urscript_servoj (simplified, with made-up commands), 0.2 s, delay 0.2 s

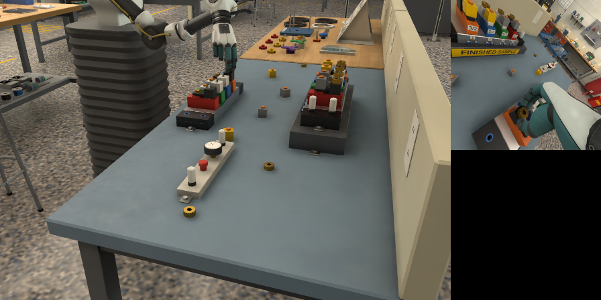R joints 45 1 74 -31 -96 52, 599 -330 115, 0 0 -100, 47 -88 -1, 28, tips 14 25 124, 24 68 125, 6 68 126, -10 42 57, -22 41 53. Torso joints 355. Base. Camera 1006 -1582 479, -28 84 -46, 95 32 -1
servoj([0.7829, 0.0223, 1.2852, -0.5413, -1.6765, 0.9139])
rq_move(182)
set_thumb([0.014, 0.025, 0.124])
set_index([0.024, 0.068, 0.125])
set_middle([0.006, 0.068, 0.126])
set_ring([-0.010, 0.042, 0.057])
set_little([-0.022, 0.041, 0.053])
set_torso([0.355])
set_base([0.000, 0.000, 0.0000])

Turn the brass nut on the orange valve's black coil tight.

servoj([0.6624, 0.2227, 1.5643, 0.1035, -1.5571, 0.1555])
rq_move(178)
set_thumb([0.015, 0.024, 0.124])
set_middle([0.007, 0.068, 0.126])
set_ring([-0.010, 0.039, 0.064])
set_little([-0.022, 0.040, 0.058])
set_base([0.000, 0.000, -0.0002])
